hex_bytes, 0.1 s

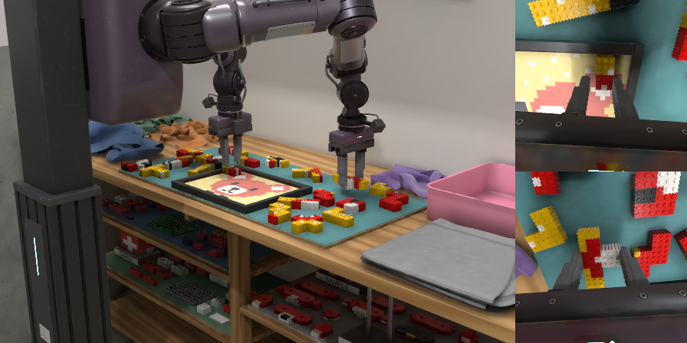R 216 480 1590, 0 100 0, -77 0 -64, 46. L -79 476 1774, 0 100 0, 78 0 63, 28. Base. Camera 538, -1 28 96, 100 2 0

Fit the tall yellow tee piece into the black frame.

75A8397B7800800800AB48827757F07FD80D94EBEE800800800
